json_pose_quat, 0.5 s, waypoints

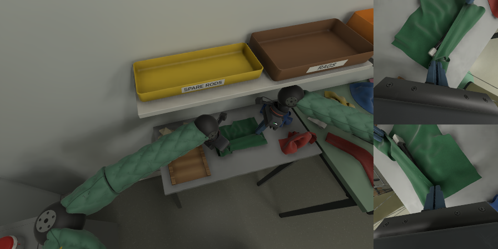R 742 -180 35, -12 36 -92, 89 -38 -27, 2. L 705 12 45, 1 -41 -91, -88 -44 19, 2. Base. Camera 417 211 748, 52 -9 -85, -21 -98 -3
{"right": {"position": [0.742, -0.180, 0.035], "rotation": [0.190, -0.829, -0.523, -0.046], "gripper": 0.002}, "left": {"position": [0.705, 0.012, 0.045], "rotation": [0.178, 0.842, -0.498, 0.109], "gripper": 0.002}, "base": [0.000, 0.000, 0.000]}

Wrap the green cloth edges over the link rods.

{"right": {"position": [0.744, -0.180, 0.030], "rotation": [0.190, -0.835, -0.515, -0.039], "gripper": 0.000}, "left": {"rotation": [0.183, 0.845, -0.493, 0.101], "gripper": 0.000}}
